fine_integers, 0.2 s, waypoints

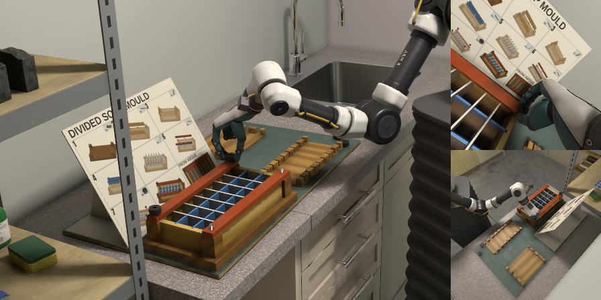R 548 -301 113, 0 1 -100, 60 -80 -1, 20, tips 16 29 125, 24 63 126, 6 64 125, -10 42 61, -21 40 55. Base. Camera 1240 1172 815, -39 -84 -39, -90 44 -6
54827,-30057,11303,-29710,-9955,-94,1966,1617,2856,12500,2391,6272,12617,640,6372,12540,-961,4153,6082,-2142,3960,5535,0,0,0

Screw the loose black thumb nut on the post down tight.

54745,-30223,11304,-31365,-2345,-25,465,1647,3465,12371,2337,5943,12537,625,6121,12458,-966,4165,6061,-2121,3958,5530,-13,-6,-2
